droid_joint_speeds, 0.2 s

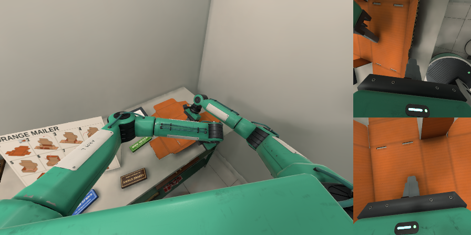R joints 47 29 -53 74 82 -86 -85, 618 -152 18, -22 46 -86, 90 44 1, 0. L joints 70 -11 -100 86 51 -92 36, 455 -198 60, 34 8 -94, -85 -40 -35, 0. Torso joints 745. Base. Head -9 49. Camera 130 -16 674, 65 -10 -75, -15 -99 0

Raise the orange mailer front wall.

[0.00, 0.01, 0.01, 0.01, 0.01, -0.01, 0.00, 1.00, 0.08, 0.51, 0.08, 0.41, -0.20, 0.66, -0.08, 1.00, -0.006, 0.000, 0.000, 0.00, 0.00, 0.00]
